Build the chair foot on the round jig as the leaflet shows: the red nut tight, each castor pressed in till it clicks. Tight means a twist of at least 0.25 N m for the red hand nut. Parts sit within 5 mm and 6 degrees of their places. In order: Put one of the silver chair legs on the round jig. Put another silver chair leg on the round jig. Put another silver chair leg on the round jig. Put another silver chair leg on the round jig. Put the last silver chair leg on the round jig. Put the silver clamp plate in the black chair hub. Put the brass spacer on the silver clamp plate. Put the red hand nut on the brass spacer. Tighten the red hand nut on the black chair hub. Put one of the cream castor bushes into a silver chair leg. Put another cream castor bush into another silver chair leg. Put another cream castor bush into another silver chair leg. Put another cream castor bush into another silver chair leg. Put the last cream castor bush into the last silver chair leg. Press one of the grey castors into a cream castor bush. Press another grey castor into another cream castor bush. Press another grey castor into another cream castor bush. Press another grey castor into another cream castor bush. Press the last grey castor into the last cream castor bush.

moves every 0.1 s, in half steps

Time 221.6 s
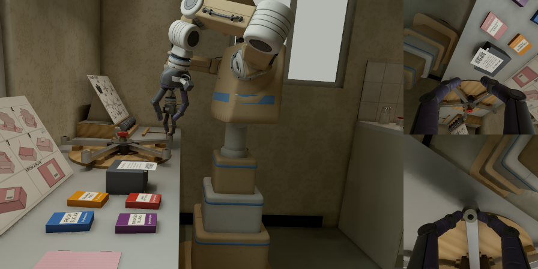C511 R462567591501600499556498417026t500476646i500519645e461473639 L476528451482595526418500442035t500526646i500475646e536468411

Rt500496500i500513502
Ri500513503
Ri500502501
Ri500497500
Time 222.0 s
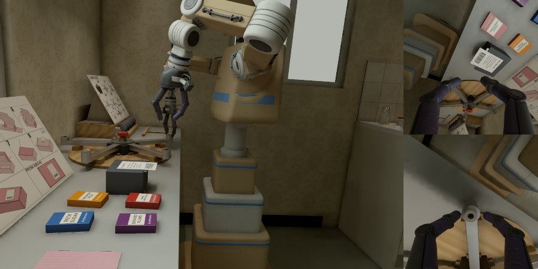C511 R462568591501600499556498417040t500474646i500530647e461473639 L476528451482595526418500442035t500526646i500475646e536469411

Ri500495499
hold
R501494505
R501472514497492501500
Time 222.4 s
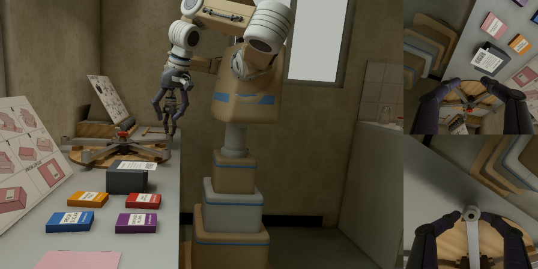C511 R462567592501600499557498418036t500474646i500526646e461473639 L476528451482595526418500442035t500526646i500475646e536469411

R498452531496482500500
R495452569493464500500
R494468603487448502500
R492484622485440503500
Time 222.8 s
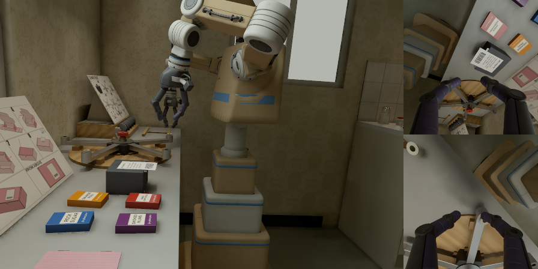C511 R461559607501600491578494438036t500474646i500526646e469468657 L476528451482595526418500442035t500526646i500475646e536469411

R490494626485438505500e590508625
R490502626486436508500e595514608
R492510622485436510500e594524589
R493522616485440510500e583530568
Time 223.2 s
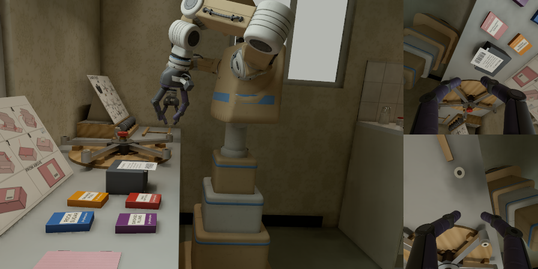C511 R458560633502598480598494479036t500474646i500526646e489471681 L476528451482595526418500442035t500526646i500475646e536469411

R492532606487446511500e564528546
R495540578491458511500
R496540546495470509500
R500526521499484506500
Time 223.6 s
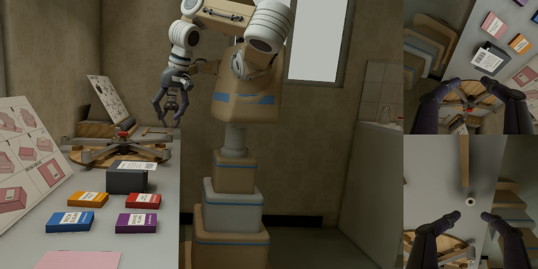C511 R457569647503597474600499507036t500474646i500526646e498477688 L476528451482595526418500442035t500526646i500475646e536469411

hold
hold
hold
R501496498500500500500
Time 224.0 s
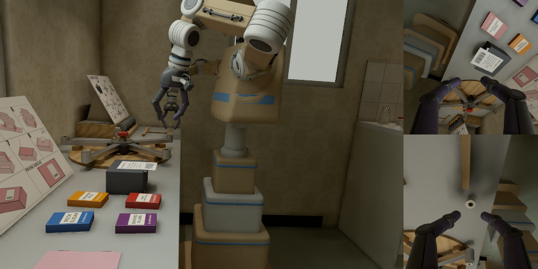C511 R457569647502597474600500507036t500474646i500526646e499477688 L476528451482595526418500442035t500526646i500475646e536469411

hold
R502510501
R502532501
R502544501
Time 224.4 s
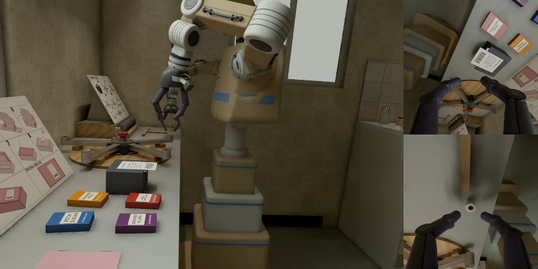C511 R457574647502597474600500507036t500474646i500526646e498478687 L476528451482595526418500442035t500526646i500475646e536468411

R503542499
R503530499
hold
Re500506500
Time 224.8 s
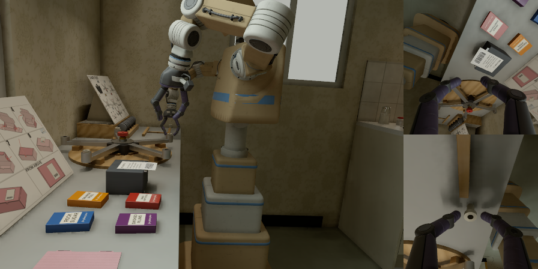C511 R457579647502597474600500508036t500474646i500526646e496481686 L476528451482595526418500442035t500526646i500475646e536469411

hold
R502498501t500511500i500489500
hold
Rt500505500i500496500
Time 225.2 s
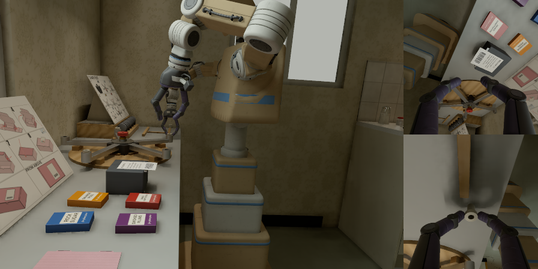C511 R457579647502597474600500507021t500482646i500519647e496481687 L476528451482595526418500442035t500526646i500475646e536468411

Rt500502499i500495498
Rt500506497i500490496
Rt500508497i500487496
Ri500489496
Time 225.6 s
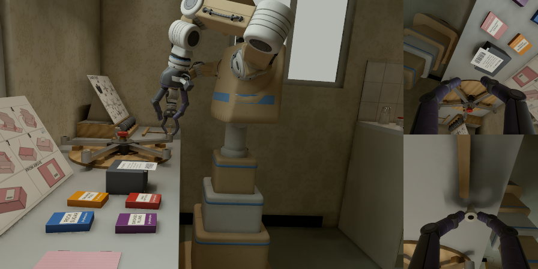C511 R457579647502597474600500507019t500482645i500518646e496481687 L476528451482595526418500442035t500526646i500475646e536468411

Ri500488496
hold
Rt500505499i500493498
Rt500503499i500496499
R503484499
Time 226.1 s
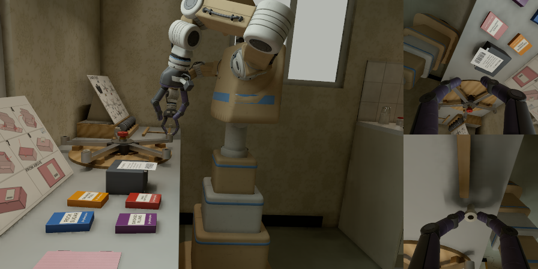C511 R457579647502597474600500507020t500482646i500518646e496481687 L476528451482595526418500442035t500526646i500475646e536468411

R503460499
R501456498
R500474500
Rt500504499i500494498
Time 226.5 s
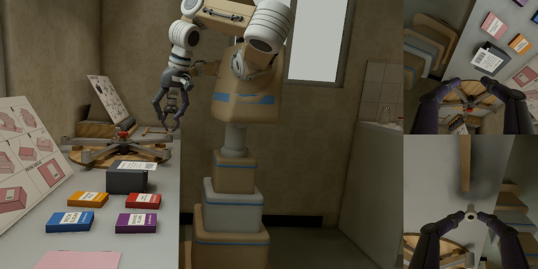C511 R457572647502597474600500507020t500481646i500518646e498479688 L476528451482595526418500442035t500526646i500475646e536468411

hold
hold
B502503500
B508511500
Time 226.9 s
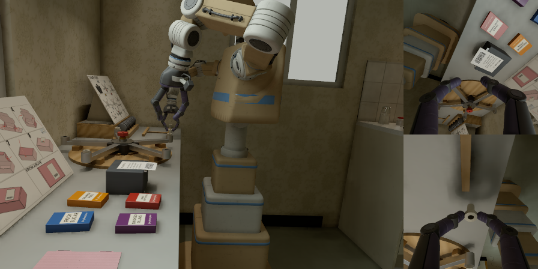C511 R457573647502597474600500507020t500481646i500518646e498479687 L476527451482595525418500442035t500526646i500475646e536468411

B517522500
B526532500
B532540500
B536545500
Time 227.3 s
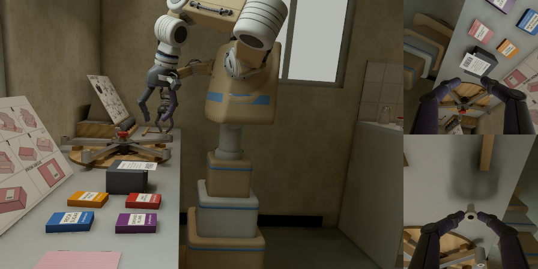C511 R447573634502597474600500507020t500481646i500518646e488479674 L466528437482595526418500442035t500526646i500475646e526469398

B537547500
B536547500
B532541500
B527534500
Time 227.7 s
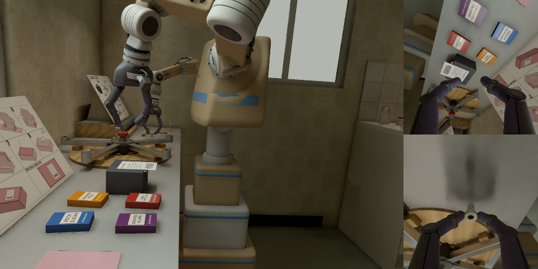C511 R434572613502597475600500507020t500481646i500518646e475479654 L453528417482595526418500442035t500526646i500475646e513469378

B518523500
B509512500
hold
hold
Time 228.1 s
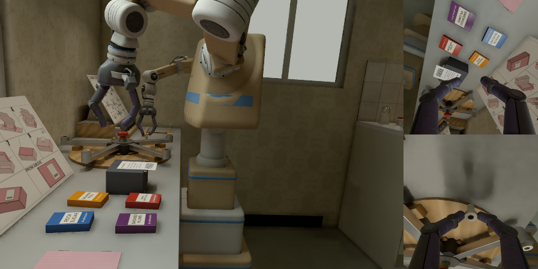C511 R430572607502597474600500507020t500481646i500518646e471479648 L448528411482595526418500442035t500526646i500475646e509469371

hold
hold
hold
hold
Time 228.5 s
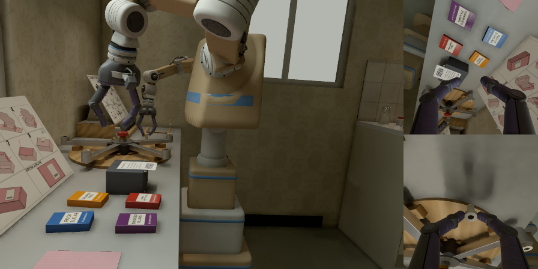C511 R429573607502597474600500507020t500481646i500518646e471479648 L448528411482595526418500442035t500526646i500475646e508468371

hold
hold
hold
hold
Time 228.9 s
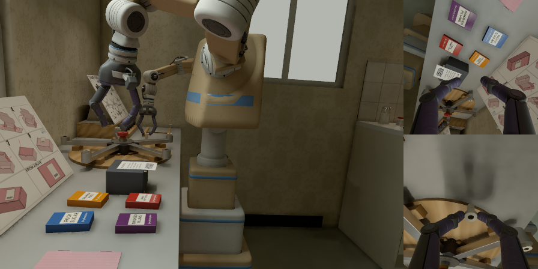C511 R430573607502597474600500507020t500481646i500518646e471479648 L448528411482595526418500442035t500526646i500475646e509468371

R508470486500494500500
R514444467500486500500
R526436439500476500500
R536442413500468500500t500506498i500492498
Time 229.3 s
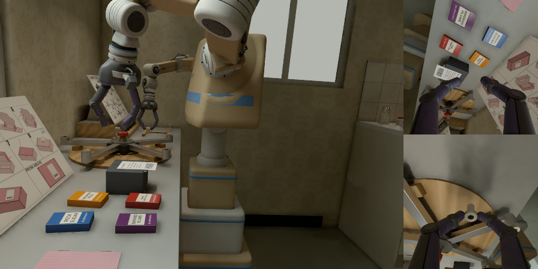C511 R433562598505597475598500520020t500482646i500518646e470476647 L449528411482595526418500442035t500526646i500475646e509468371

R544452396501464498500t500507497i500491497
R547466391499464497500i500490497e436470451
R548474385498464499500t500508497i500488496e428470440
R548480385498464499500e423472426
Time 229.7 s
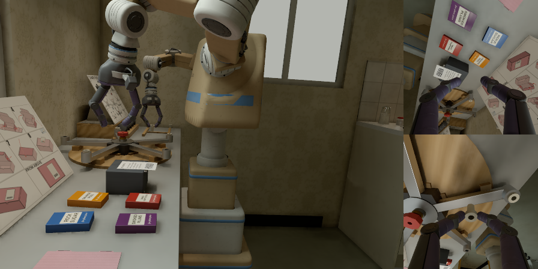C511 R443556575511597478590500545019t500482645i500518646e458470638 L448528411482595526418500442035t500526646i500475646e508468371

R550484386499464497500
R552486382498462499500
R551492384498462499500
R548496385497462498500
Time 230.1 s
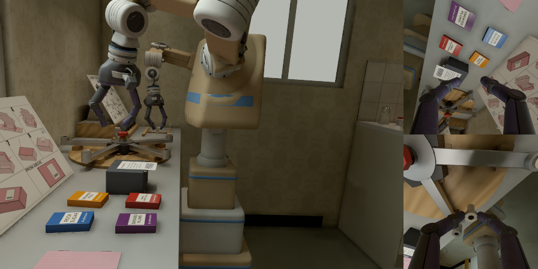C511 R453554550517597482574499568019t500482645i500518646e442466617 L448528411482595525418500442035t500526646i500475646e508468371

R549500383497464498500
R549504387498464499500t500506498i500489496e463500359
R549510390498464499500t500507498i500488496e479506356
R545516397498466499500e491512368
